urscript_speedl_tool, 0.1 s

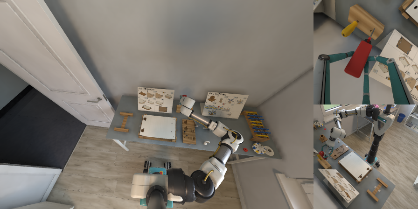R 259 879 667, 5 75 66, -100 1 5, 26, tips 0 -45 197, 6 4 198, -3 5 197. Base. Camera 1984, 0 82 57, 100 1 0

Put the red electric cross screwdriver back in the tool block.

speedl(in_tool([-0.007, -0.004, 0.043, 0.18, -0.10, 0.18]), a=5)
rq_move(239)
set_thumb([0.000, 0.000, 0.000])
set_index([0.000, 0.000, 0.000])
set_middle([0.000, 0.000, 0.000])
set_base([0.000, 0.000, 0.00])
